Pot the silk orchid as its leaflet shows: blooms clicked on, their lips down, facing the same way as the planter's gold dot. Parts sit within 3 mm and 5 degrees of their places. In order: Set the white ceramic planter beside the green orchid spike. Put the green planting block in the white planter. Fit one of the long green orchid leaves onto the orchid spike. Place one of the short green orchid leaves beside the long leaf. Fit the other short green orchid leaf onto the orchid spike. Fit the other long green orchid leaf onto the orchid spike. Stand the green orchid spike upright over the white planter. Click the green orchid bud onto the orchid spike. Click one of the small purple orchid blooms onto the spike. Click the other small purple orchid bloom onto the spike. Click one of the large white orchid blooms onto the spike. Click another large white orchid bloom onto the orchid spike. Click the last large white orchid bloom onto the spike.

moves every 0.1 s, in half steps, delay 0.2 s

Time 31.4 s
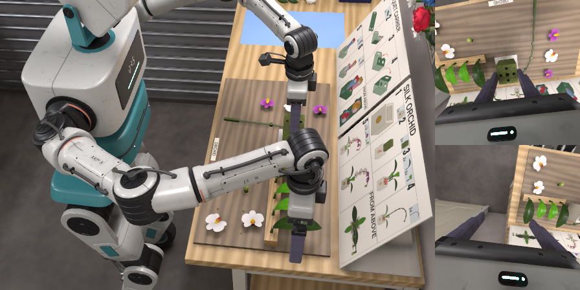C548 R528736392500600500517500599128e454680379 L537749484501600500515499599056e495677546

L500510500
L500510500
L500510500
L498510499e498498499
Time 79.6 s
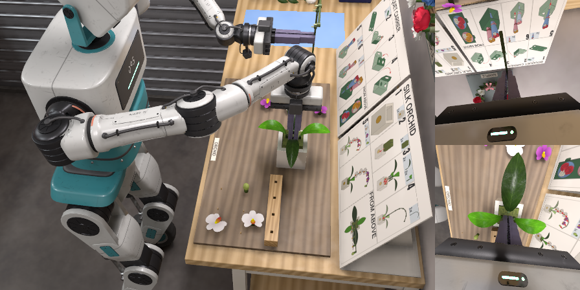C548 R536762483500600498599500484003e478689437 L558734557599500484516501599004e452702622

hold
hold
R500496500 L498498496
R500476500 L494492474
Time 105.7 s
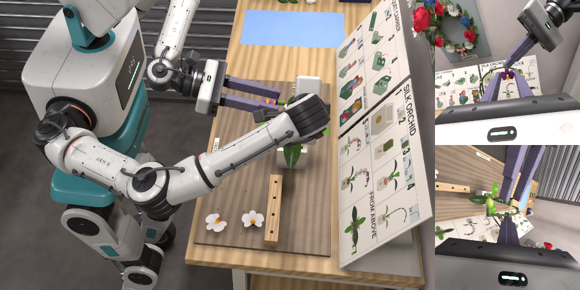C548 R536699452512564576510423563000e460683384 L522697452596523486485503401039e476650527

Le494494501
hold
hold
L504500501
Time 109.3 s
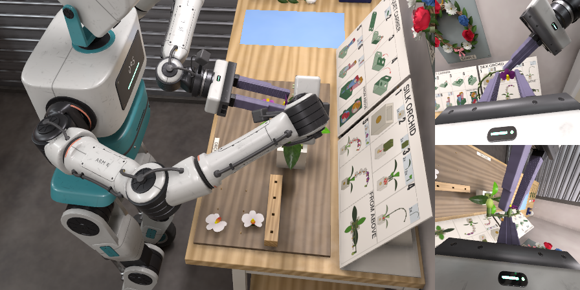C548 R535699451512564575510424564000e459683384 L526697451596523485484501401042e477651528

R496502502501498503500 L509500501500498500500
R500500500502500501500 L503500499500498500511
R501500498500500500500 L502502501500500500500
hold
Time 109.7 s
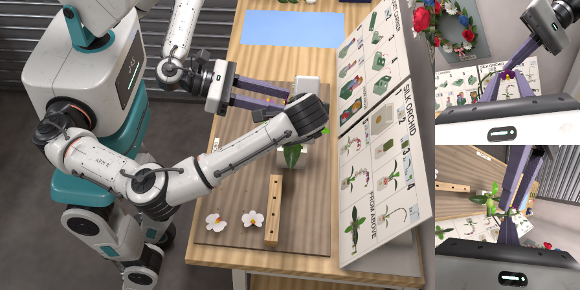C548 R535699452512564576510423563000e460683384 L526697451596524485484501401042e477651528

L500500500
hold
hold
hold
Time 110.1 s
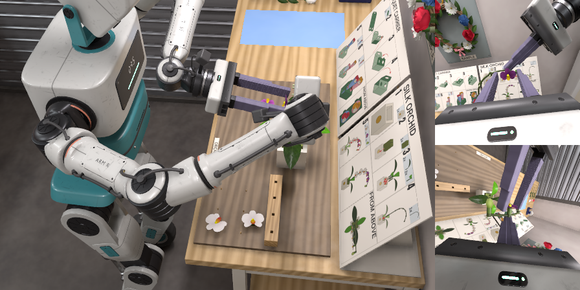C548 R536698451512564576510423563000e460683384 L527697452596524485484501401053e477651529

R507500500 L478500504
R513500499 L453502509
R514500500 L442508518498498506500
R516500501 L443518531495496511503
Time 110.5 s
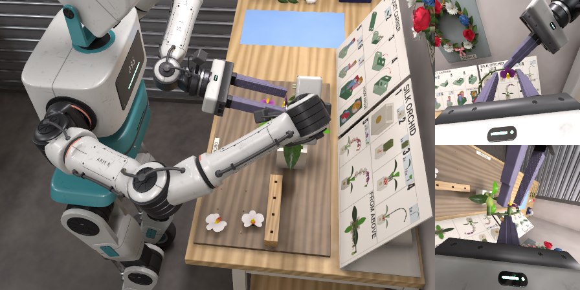C548 R537699451512564576510423563000e460683384 L523697452596524485484501401053e477651528

R517498504 L458540554494494515500
R515498510497500501500 L479562573493492522500
R513502513 L500576585489488527500e533520561
R511508520496500499500e507492514 L513580591487484533500
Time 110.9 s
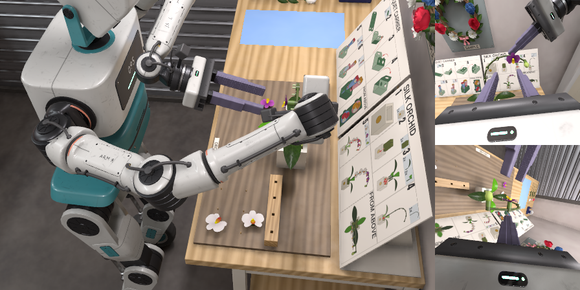C548 R540698452512564576510423564000e463683388 L513704461594532487487496401056e477650531

R510514517494500498500e500492510 L516584591487480540500
R509518518494500498500 L516584591485476543500
R509520516492500497500 L515584592485472548500
R507518514492500497500 L513584591485470550500
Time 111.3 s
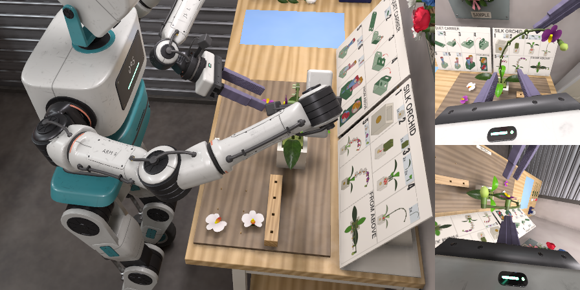C548 R542700455512567573510426566000e465681392 L515721480584554494502485401056e485656547

R503512514494500498500 L511584590488466550500
R501508513496500499500 L510582592491464549500
R497500512 L511580590494466544500
R493494514502500501500 L511578590496468538500e491544566
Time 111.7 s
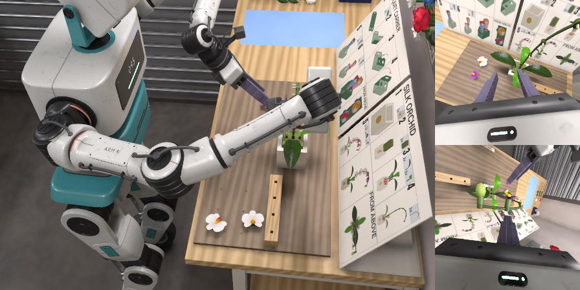C548 R543704459513571570508429570000e466681394 L518740500559581504532481407056e490668568

R490488515506502502500 L511576590496470534500e487540559
R490484515511500502500 L512574588498474528500
R493486514511500502500 L511572587501480523500
R494490513509500501500 L510566582502484518500
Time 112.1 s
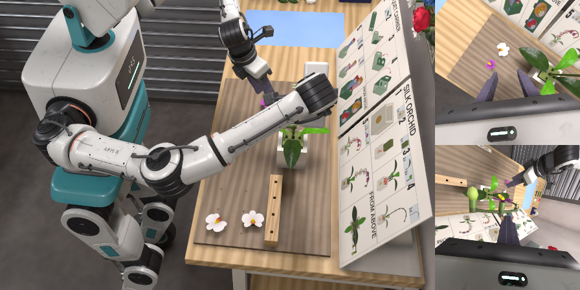C548 R542702462513569571509428568000e465680393 L521757520531594511557491419056e488679584

R495490511506500502500 L507552565501488513500
R497492508504500501500 L504534544500492507500
L503518521
R500500500502500501500
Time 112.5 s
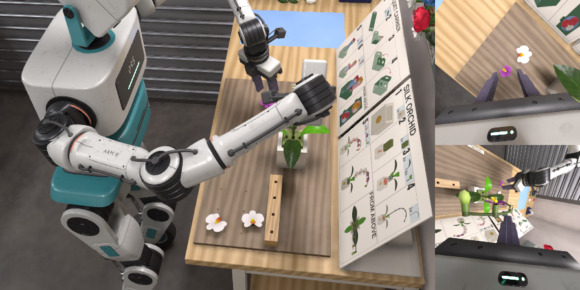C548 R541700465512565575510424564000e465682392 L523770536518597514566499425056e484687594

L500500500
L500498500
hold
hold
L501516498
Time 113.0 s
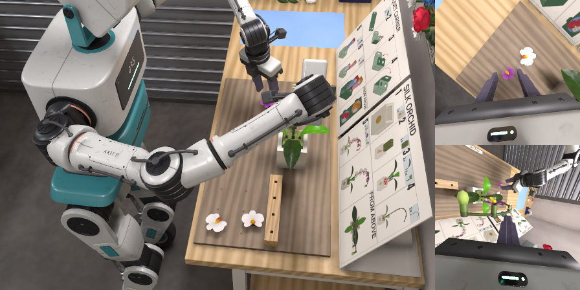C548 R541699465512564576510423563000e465682392 L523771538517597515567500426056e483689595

L503534499
L502540501502498501500
L500534500e508506488
L500526500
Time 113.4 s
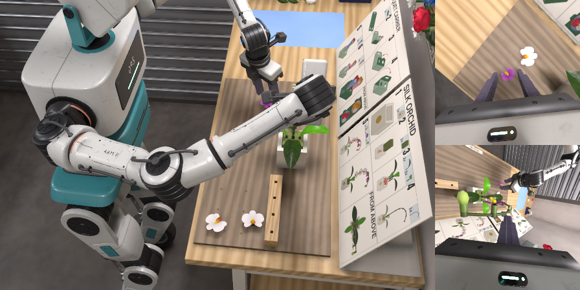C548 R541700465512564576510423563000e465682392 L523776538517597515567500426056e484690595

L500518500
L500510500
hold
hold
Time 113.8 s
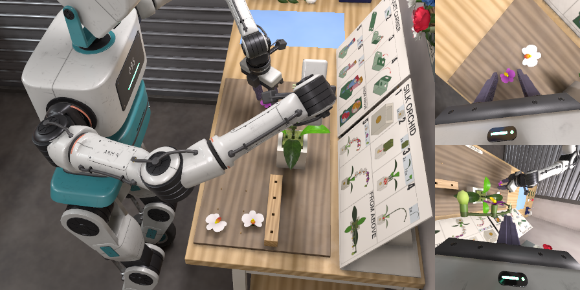C548 R541699465512564576511423563000e465682392 L523781538516597516568500426056e485692593

L500500500500500500497
hold
L500500500500500500496
hold
L500500500500500500497
hold
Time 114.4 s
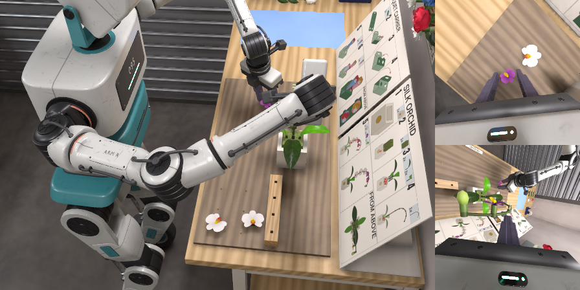C548 R541700465512564576510423563000e465682392 L523781538516597516568500426052e485692593

L500500500500500500497
hold
L500500500500500500497
hold
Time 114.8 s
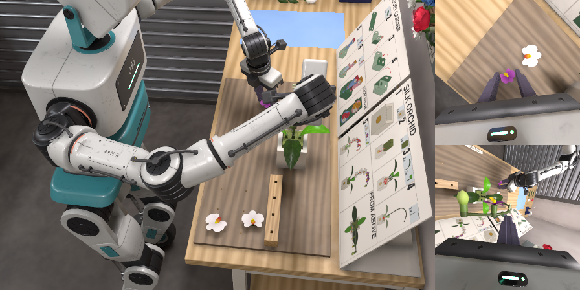C548 R541700465512564576510423563000e465682392 L523781538516597516568500426046e485692593

L500498500500500500497
L500490500
L500480500
L500474500
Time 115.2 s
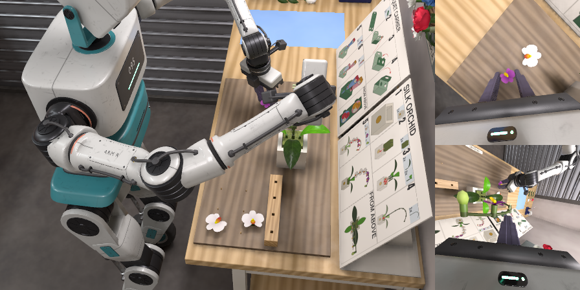C548 R541700465512564576510423563000e465682392 L523781538516597516568500426042e485692593

L500470500
L500470500500500500497
L500474500500500500496
L500484500
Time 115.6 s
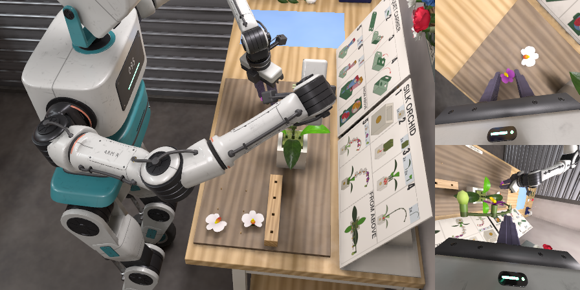C548 R541700465512564576510423563000e465682392 L523776538517597516568500426040e484690594

hold
hold
hold
R498500499 L490480483503492495500
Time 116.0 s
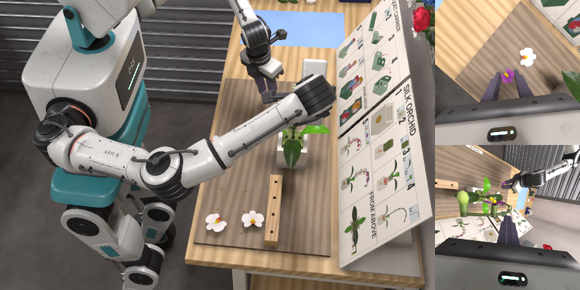C548 R541700465512564576510423563000e465682392 L523772538517597516568500426037e484688594

L479458467505482489500
R497500498 L472438449508472481500
R496500499 L465426438511462473500e532448418
R496500499 L462420431512454465500
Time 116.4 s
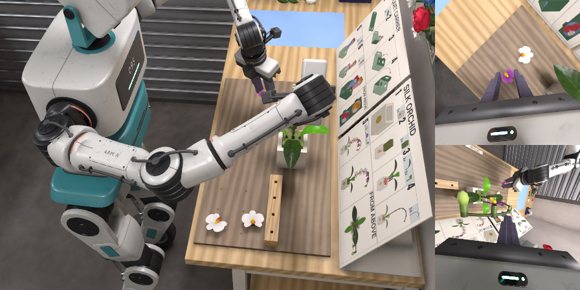C548 R540700465512564576510423563000e465682392 L520766533521596520574498433037e485686591

R496500499 L466420426509448455500e525436372
L472424420504444445500e506422352
R497500501 L483430416495446436500e479410338
L496442410482454430500e455412346
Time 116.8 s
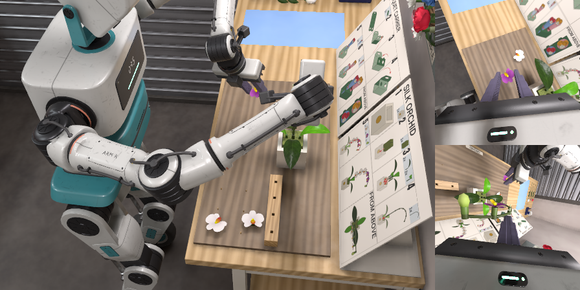C548 R539700465512564576511423563000e464682391 L513749517538585536589477461037e492674569

R497500501 L506452405469462428500e449438366
R496500502 L516460405455472431500e459470400
L522462404446482434500e469488425
R499500502 L521454408438492438500
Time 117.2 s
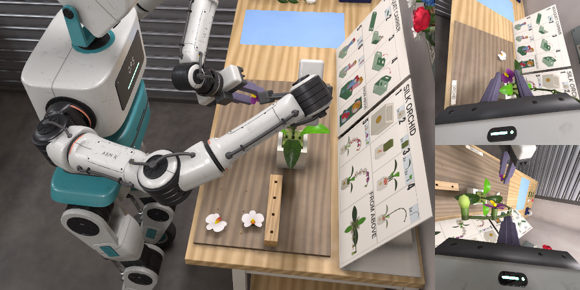C548 R539699465512564576510423563000e464682391 L512736497565564541571430498037e484657536

L515440414431498441500
R497500501 L503420425427502448500
L494402438428504453500
L495392453434504462500e477466516
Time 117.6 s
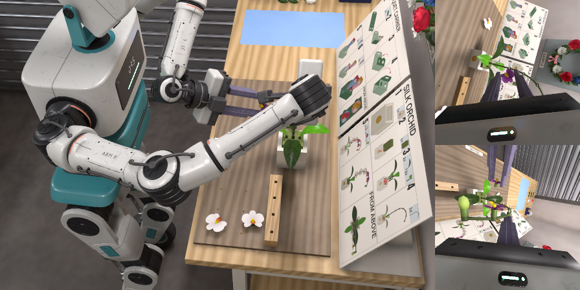C548 R538700465512564576510423563000e464682390 L516725478588543519533415540037e477654524

L505396465443506471500e482466526
R497500501 L527422475457506478500e495480528
L544452482470504484500e506496523
L548478487484502492500e509504516
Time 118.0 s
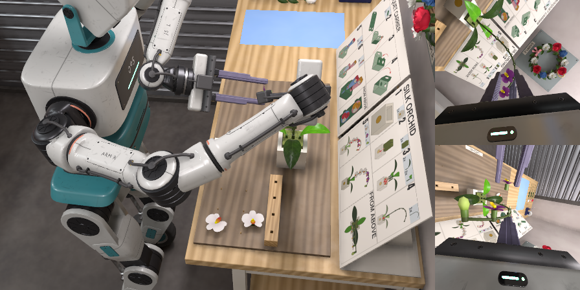C548 R538699465512564576510423563000e464682390 L516703468597523500515436576037e473647527

L539494493
L521500497
hold
L500500500500502500496
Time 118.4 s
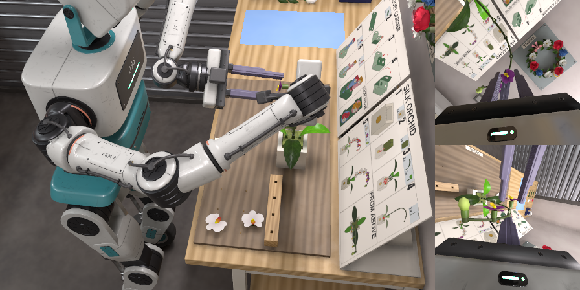C548 R538700465512564576511423563000e464682390 L525698466598518497513444582038e474647530

L500500500500500500509
L500500500500500500500
L498502499500500500509
hold
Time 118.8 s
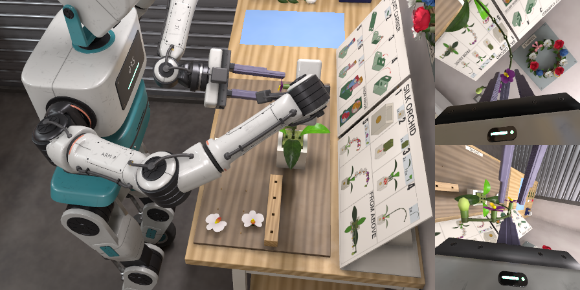C548 R538700465512564576510423563000e464682390 L525698466598518496513444582041e475647531

L500500500500500500509
hold
L500500500500500500509
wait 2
L504502501500500500490
L509502501497498501500
L510502500
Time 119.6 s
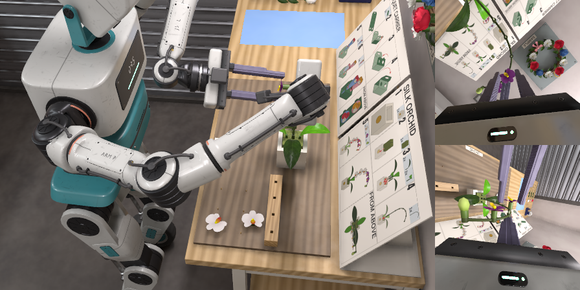C548 R538700465512564576510423563000e464682390 L525698466598518496514444582043e475647531

L508500498500500500500
L508500498
L507500500
L506500499
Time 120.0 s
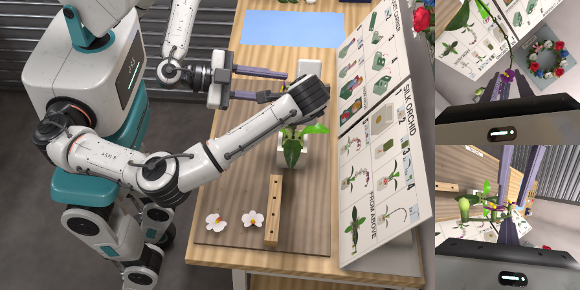C548 R538700465512564576510423563000e464682390 L527699466598518497513445582041e475648531

hold
hold
hold
R494500501500498500500 L507500500
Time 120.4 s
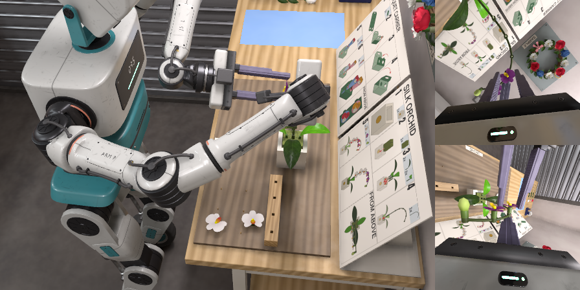C548 R538700465512564576510423563000e464682390 L528699465598518496513444582041e476648531

R491500503499496502500 L514498500
R487500505 L518498502498498499500
R482502509499494504500 L519498504
R476502510499492504500 L522496503
R472502512499490504500 L527496504
